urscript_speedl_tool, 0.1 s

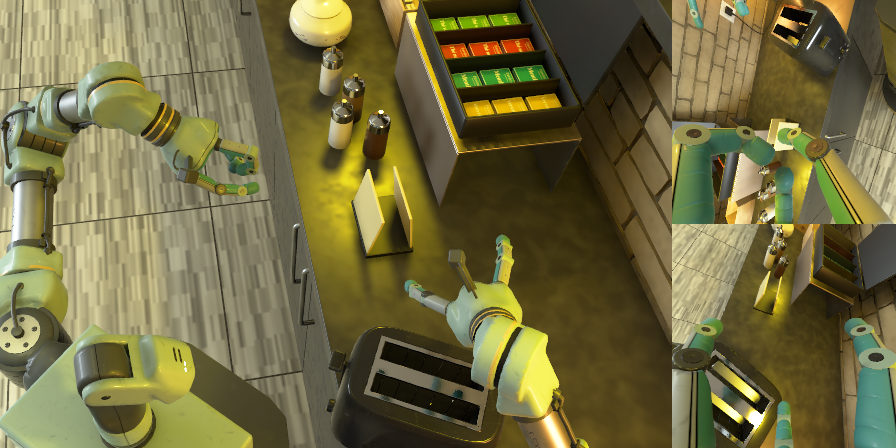R 260 905 500, 4 68 73, 100 -3 -2, 142, tips 0 -82 147, 71 41 147, -71 41 147. L -59 914 674, 78 61 -15, -48 43 -76, 9, tips 0 0 147, 16 -10 109, -16 -9 109. Camera 1268, 6 83 55, 100 -8 0

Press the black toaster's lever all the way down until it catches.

speedl(in_tool([0.000, 0.000, 0.000, 0.00, 0.00, 0.00]), a=5) # right
rq_move(0) # right
set_thumb([0.000, 0.000, 0.000]) # right
set_index([0.000, 0.000, 0.000]) # right
set_middle([0.000, 0.000, 0.000]) # right
speedl(in_tool([0.043, 0.105, 0.177, -0.33, 0.18, 0.22]), a=5) # left
rq_move(238) # left
set_thumb([0.000, 0.000, 0.000]) # left
set_index([0.000, 0.000, 0.000]) # left
set_middle([0.000, 0.000, 0.000]) # left
